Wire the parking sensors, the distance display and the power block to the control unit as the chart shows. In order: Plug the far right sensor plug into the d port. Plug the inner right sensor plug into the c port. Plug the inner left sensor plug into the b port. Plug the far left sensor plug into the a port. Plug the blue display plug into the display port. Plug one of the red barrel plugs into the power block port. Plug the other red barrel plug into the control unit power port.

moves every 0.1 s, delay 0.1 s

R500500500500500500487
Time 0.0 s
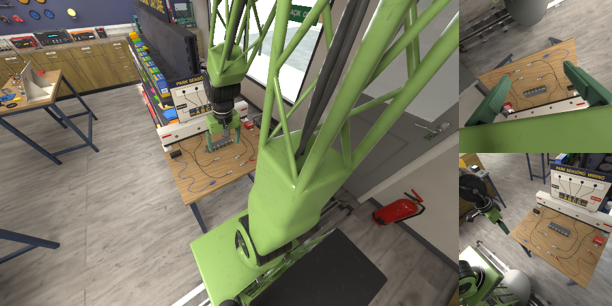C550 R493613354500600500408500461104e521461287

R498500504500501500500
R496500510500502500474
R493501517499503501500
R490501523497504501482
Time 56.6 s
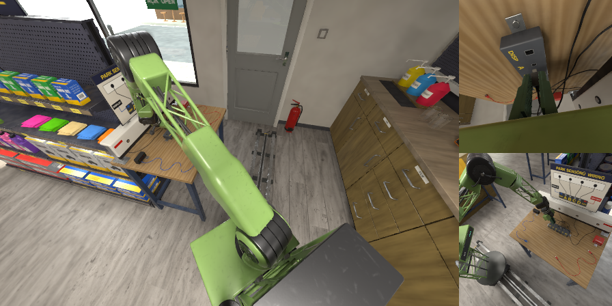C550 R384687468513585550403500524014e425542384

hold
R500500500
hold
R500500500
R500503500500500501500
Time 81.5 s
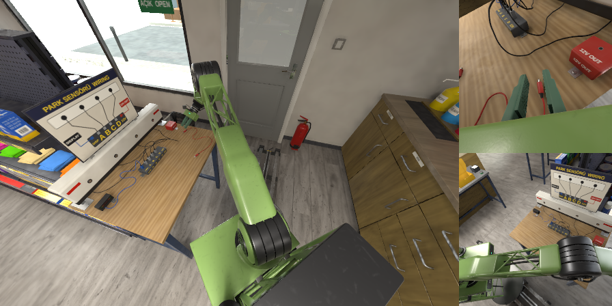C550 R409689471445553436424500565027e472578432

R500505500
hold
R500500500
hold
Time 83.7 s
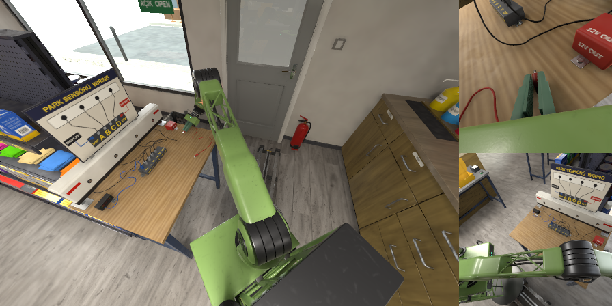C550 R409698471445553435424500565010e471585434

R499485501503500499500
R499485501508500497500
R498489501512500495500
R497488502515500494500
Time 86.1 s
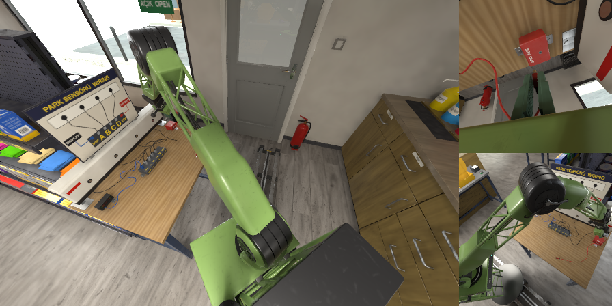C550 R383677488510590543406494533010e433543392

R490518507508497490500
R496518503505498494500
R498517502502500497500
R500511501
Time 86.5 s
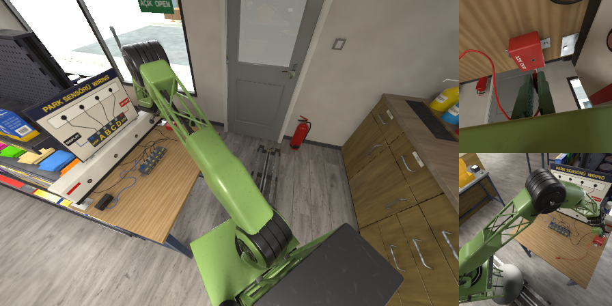C550 R381684489516586549405500530010e426551393

R500506500
hold
R500501500
hold
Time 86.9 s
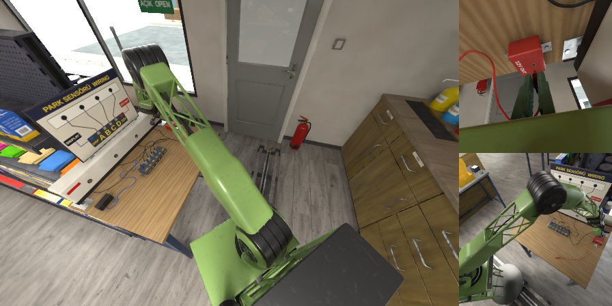C550 R381685489516586549405500530010e426552393

hold
hold
R500504500
R500508499
R500509500501499500500
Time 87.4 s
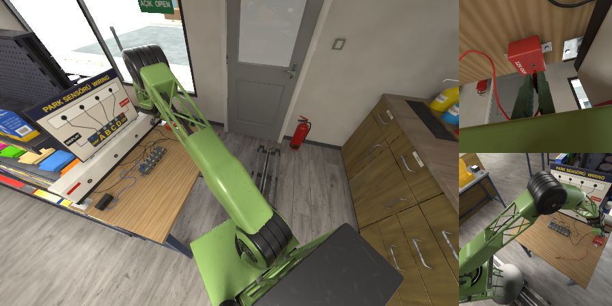C550 R381686489516586549405500531010e426553394

R500507500
R500507500500500500500
R500508500
R500509500
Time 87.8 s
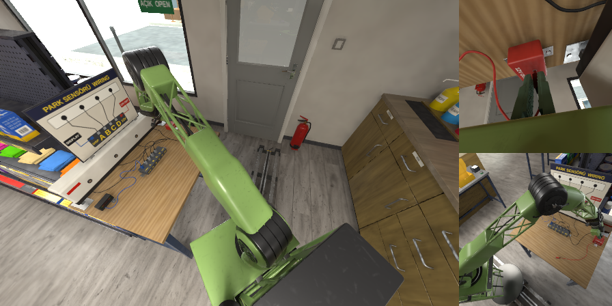C549 R381689489515585550405500530010e425554394

R500510500
R500510500
R500507500
R500503500
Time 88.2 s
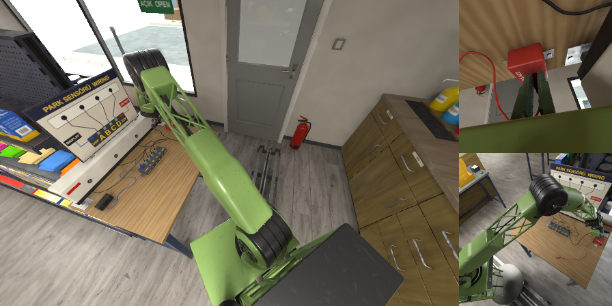C550 R381690489516585550405500530010e424555395

R500500500500500500500
R500499500
hold
hold
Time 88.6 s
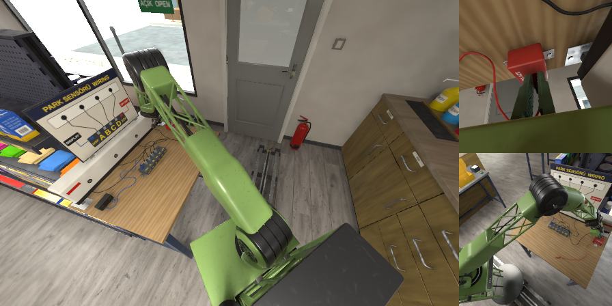C550 R381690489516585550405500530010e424555394

hold
R500499500500500500517
hold
R500500499
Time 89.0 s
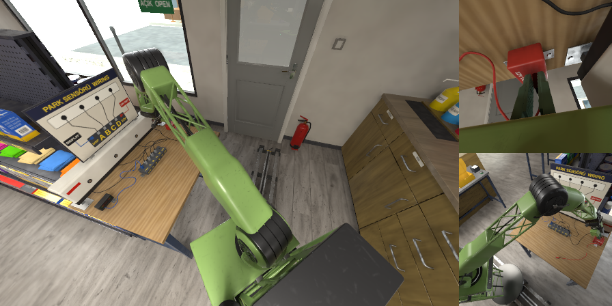C550 R381690489516585550405500530025e425555394

hold
hold
hold
R499492496
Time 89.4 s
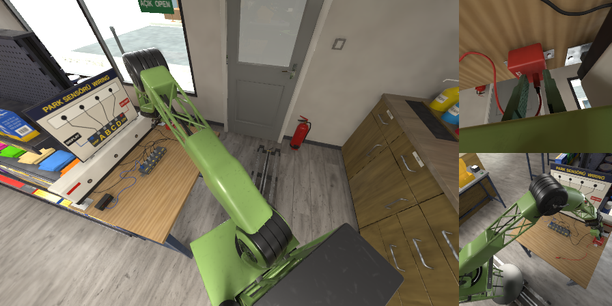C550 R381690489516585550405500530027e424555394

R497483490
R496473484
R497467480
R501461474497501504500
